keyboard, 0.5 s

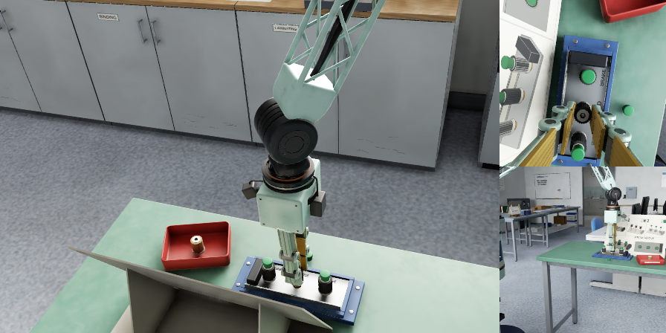R 3 848 719, 0 100 0, 36 0 93, 27. Camera 921, -7 63 78, 99 11 0

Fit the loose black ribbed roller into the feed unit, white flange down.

> f9 z11
